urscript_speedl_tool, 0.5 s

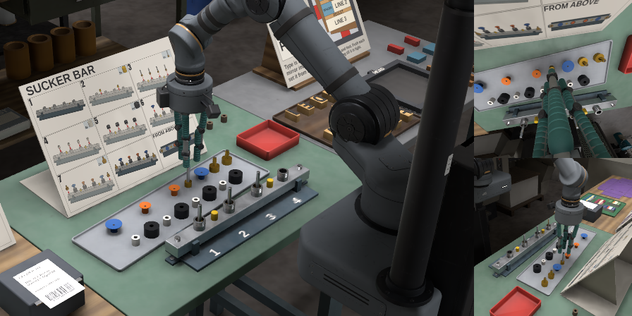R -63 961 1532, 0 100 0, 16 0 99, 25. Camera 1046, 3 53 85, 100 -5 0

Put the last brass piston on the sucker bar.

speedl(in_tool([0.000, -0.001, 0.061, 0.00, 0.00, 0.00]), a=5)
rq_move(205)
